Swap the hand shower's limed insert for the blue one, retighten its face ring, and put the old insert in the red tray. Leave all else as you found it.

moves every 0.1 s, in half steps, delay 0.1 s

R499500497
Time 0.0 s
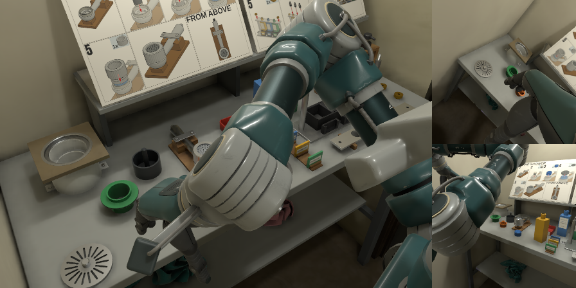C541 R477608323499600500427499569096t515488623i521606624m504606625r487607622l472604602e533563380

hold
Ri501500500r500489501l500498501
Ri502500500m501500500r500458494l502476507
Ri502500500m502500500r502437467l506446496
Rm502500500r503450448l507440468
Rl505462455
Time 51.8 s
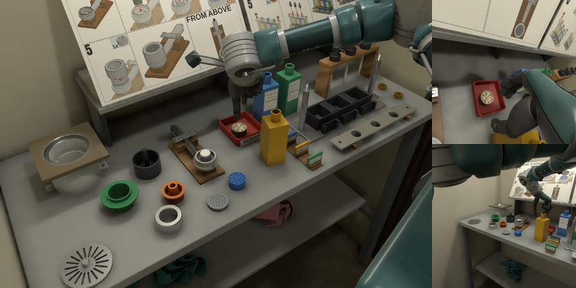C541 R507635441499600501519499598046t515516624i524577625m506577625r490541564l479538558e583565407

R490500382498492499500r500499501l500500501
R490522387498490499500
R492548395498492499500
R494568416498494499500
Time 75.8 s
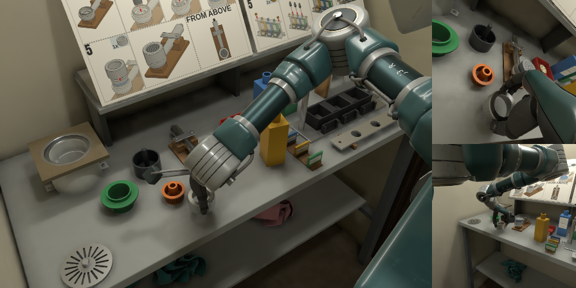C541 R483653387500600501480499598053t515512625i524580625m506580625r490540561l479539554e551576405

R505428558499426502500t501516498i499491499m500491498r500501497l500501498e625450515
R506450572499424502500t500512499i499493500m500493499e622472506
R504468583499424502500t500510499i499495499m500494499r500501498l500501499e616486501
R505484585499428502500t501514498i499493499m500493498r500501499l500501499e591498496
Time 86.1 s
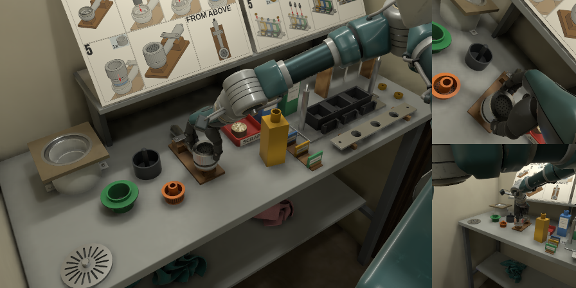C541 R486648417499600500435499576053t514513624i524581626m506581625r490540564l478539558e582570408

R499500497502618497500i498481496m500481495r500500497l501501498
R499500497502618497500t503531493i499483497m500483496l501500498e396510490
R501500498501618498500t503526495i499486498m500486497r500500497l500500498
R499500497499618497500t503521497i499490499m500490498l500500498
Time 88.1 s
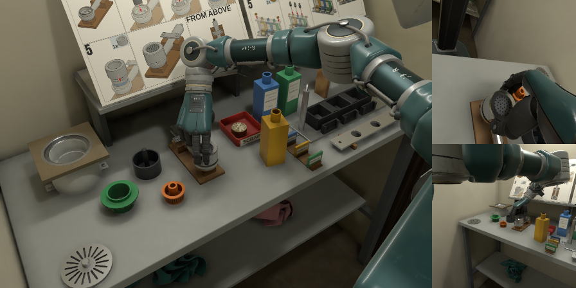C541 R486649417501600500477500403053t516513624i524581625m506580625r490543556l478541551e554581406

R499494497499580502500t501521497
R499494497499546502500
R499494497499518502500
R497496496501504503500
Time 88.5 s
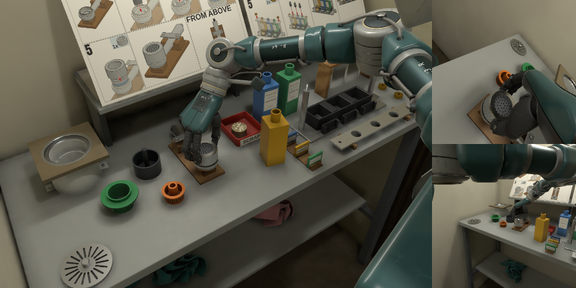C541 R486649417501600499436500423053t515513624i524580626m506580626r490543556l478541551e571579409

Rt502519498i498489499
hold
hold
Ri499491499m500491498
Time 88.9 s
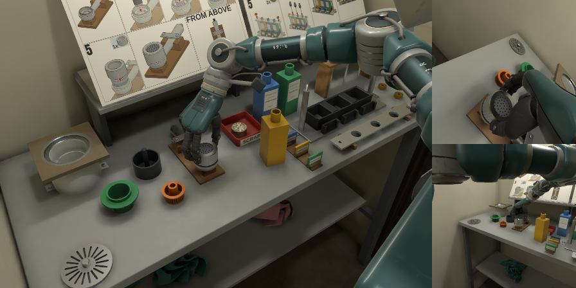C541 R486649417500600499435499424053t515512625i524580626m506580626r490543556l478541551e571579409

Rt501515498i499493499m500493498
R499496497500498500500t500505500i500498500m500498500
R499496497500496500500t500499500i500501500m500501500
R499496497500492500500t500499500i500501500m500501500
R501498498500484500500t499499500i500502500m500502500
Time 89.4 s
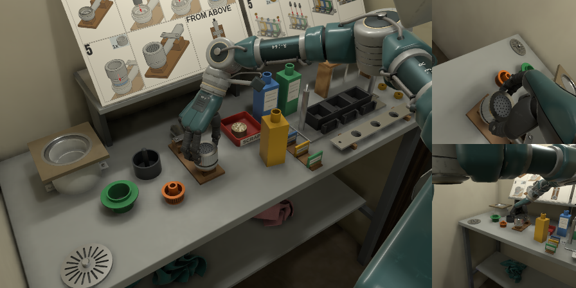C541 R485649417500600499436500423055t516510625i524581626m506580626r490543556l478541551e571579409

R501498498500466500500t499498500i500502500m500503500
R501500498500446500500t499495500i500506500m500506500r500499501l500499501
R499500497500418500500t499497500i499504500r500498504l500499504
R500502496500398500500r500499503l500499503
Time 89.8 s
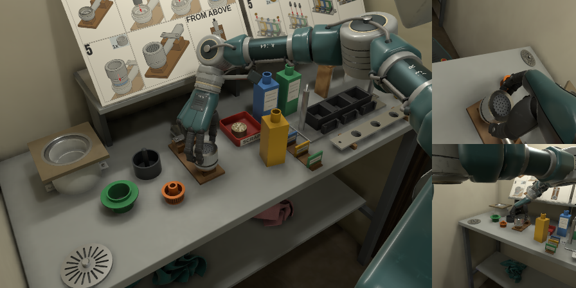C541 R485648418500600499461499408064t515506625i524586626m506585626r490542557l478541552e564580408

R498500495500386500500t500501500r500499507l501499506
R500500496502384501500
R503498495502384501500l501499504
R505498496503384499500r500500502
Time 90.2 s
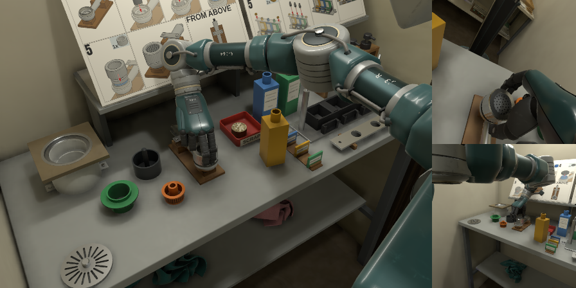C541 R485649418500600499528499404066t515506625i523587626m506587626r490541564l479539558e543583402

R504498497501384498500e443478471
R502500497501382498500
R502500497503384499500
R502500497502384501500
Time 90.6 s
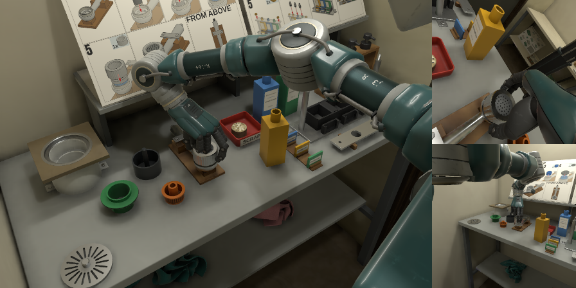C541 R485649417501600499593499464065t515507625i523587626m506587626r490541565l479539559e533578397

R504498497502384501500
R502498497502384501500
R502498497502386501500
R502498497500386500500
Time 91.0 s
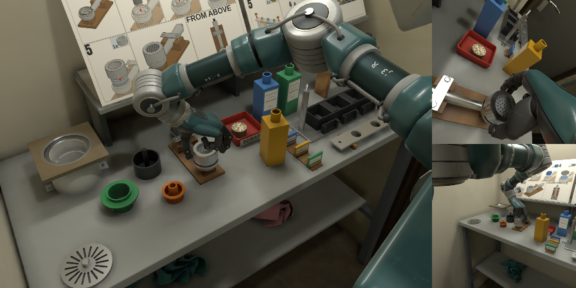C541 R485648418500600501590500543065t515507625i523587626m506587626r490541565l479539559e537571399

R502498497500386500500
R500500496500386500500
R500500496499386502500
R499498497499386502500e598500525
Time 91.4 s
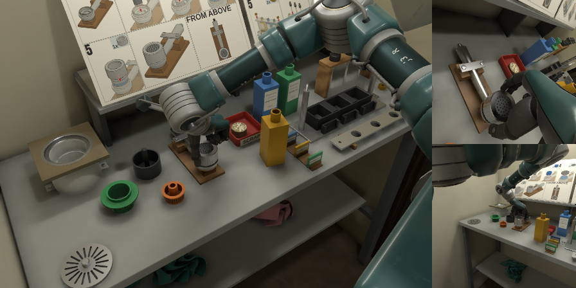C541 R485649417500600501532499595065t515507625i523587626m506587626r490541565l479539559e549564403

R501498498501386503500
R501498498500384504500e618526518
R499498497498384503500
R500498500499388502500
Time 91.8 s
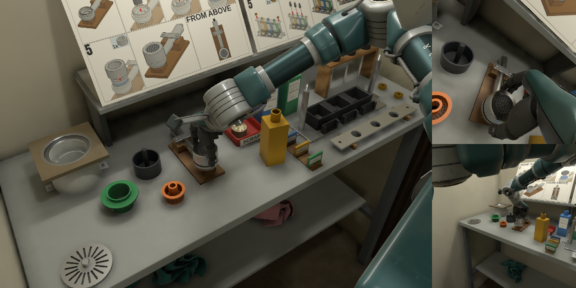C541 R485649417500600500453500588065t515507625i523587626m506587626r490541565l479539559e570564407

R500498500501404503500e569516499
R498496499500424504500e553528500
R500498500498458503500
R499498502499484502500
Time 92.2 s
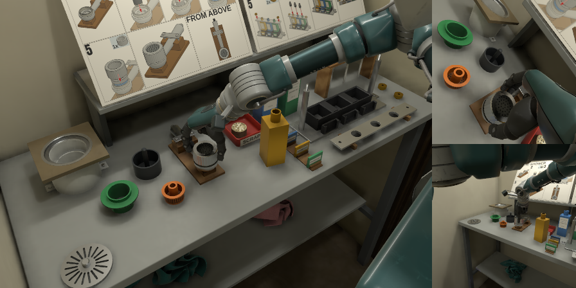C541 R486648417500600500410500543065t515507625i523587626m506587626r490541565l479539559e584568408

hold
hold
hold
Rt500504500i500496500m500495500
R502500497500502500500i500492500
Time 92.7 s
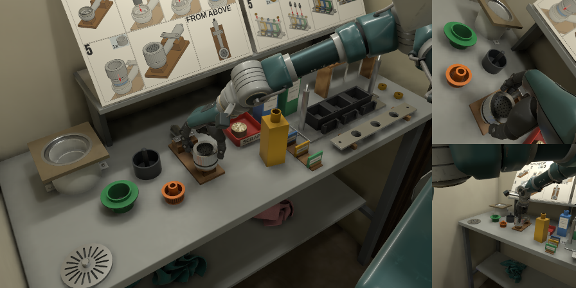C541 R485648417499600500409499541065t515507625i523587626m506587626r490541565l479539559e585569408

R502500497500504500500t500504500i500497500m500495500
R500500496500510500500t500504500i500496500m500495500
R499498497500528500500i500501500
R499500497500552500500t501512499i500494499m500494498r500500499l500500499
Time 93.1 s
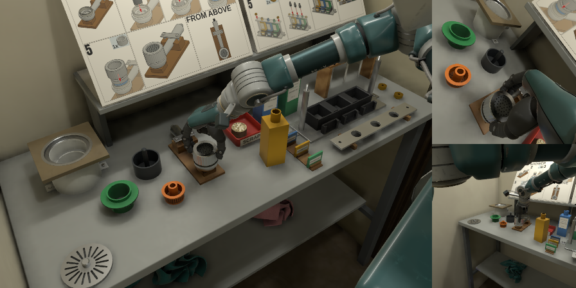C541 R486648418499600500410499543057t515510625i523582626m506582626r490541565l479539559e585569408

R502500497501582498500t502526496i499487498m500488496r500500497l500500498
R500500496501604498500t503537491i498481497m499482495l501500497
R499500497501616498500t503535492r500500497
R499500497501618498500i498480496m500481495r500500497l501501497
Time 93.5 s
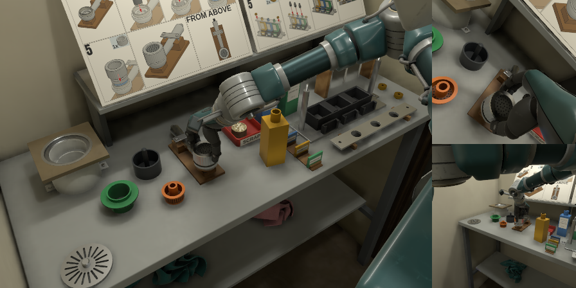C541 R486649417499600500443500582053t515513624i524580625m506580625r490541563l479539557e578571408

R501500498502618497500t503531493i499482497m500483496
R501500498500618496500t503526495i499486498m500486497r499500497l500500498e397510484
R499498497500618496500t503521497i499489499m500489498l500500498
R499498497499618497500t502516498i499491499m500492498r500501497l500500498
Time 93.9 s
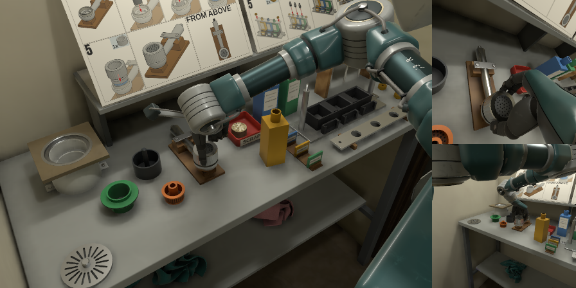C541 R485649418499600501521500598052t514512625i524579625m506579625r490540560l479540554e558574407

R500500496499616497500t502513499i499493500m500493499l500501498
R500500496499616497500t502512499i499493499m500493499r500501498
R499500497499618497500t503514499r499501499l500501499
R497500496499618497500t503518498i499491499m500491498r499501499l500501499
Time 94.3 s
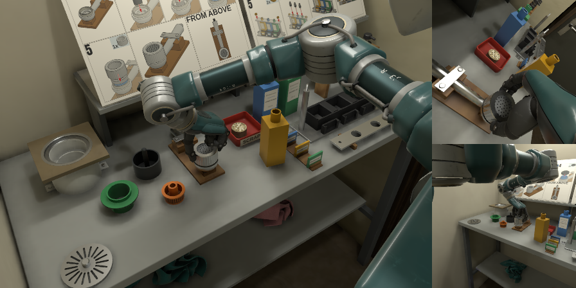C541 R486649418500600501586500551054t515511624i524580626m506580626r490541557l479540552e543579402

R497498496501618498500t503522497i499488499m500489498e445478472
R497498498500618500500t503523496m500488497r500501499e452464475
R497496501502618501500i498487498
R498498499499616502500t502521497m500487497
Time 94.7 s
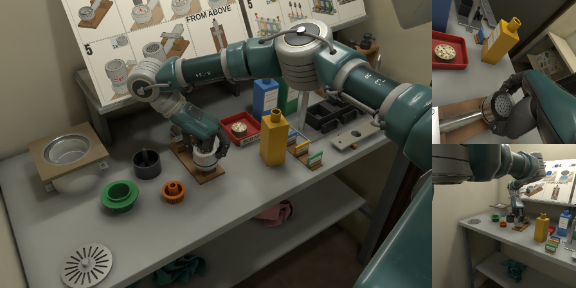C541 R486649417501600501596499472053t515513624i524581626m506581626r490542556l478541551e533578397

R498498499499616502500t502519497m500487497
R498496499500618500500
R498496499500618500500t501518497i498487498m500488497
R498496499500618500500
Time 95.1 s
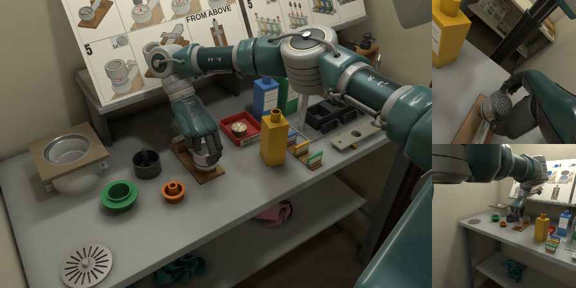C541 R486649417501600500546499411053t516513624i524581625m506581626r490543556l478541551e539582400

R500496500499618502500
R500496500499616502500
R499494497501600503500t500521497
R499494497501580503500
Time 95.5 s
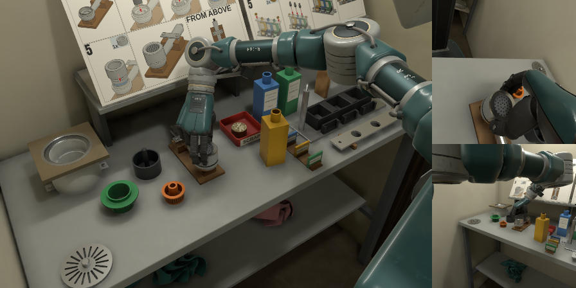C541 R486649417502600499467500406053t516512624i524580625m506580625r490543556l478541551e560582407

R498494499500546504500
R498494499499518502500
hold
hold
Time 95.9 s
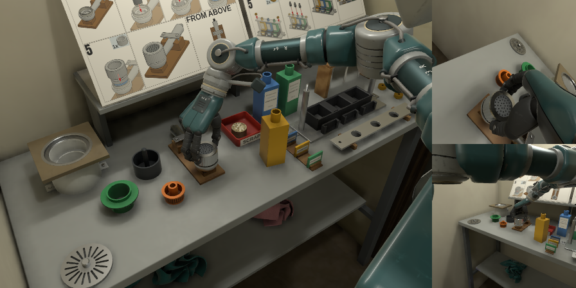C541 R486649417500600499435499424053t516512624i524580625m506580625r490543556l478541551e571581409

R499494497501498503500t500516498i499491499m500492498
R499494497501496503500t500505500i500497500m500497500
R499494497501492503500t500499500i500501500m500501500
R499496497500484500500i500501500m500501500
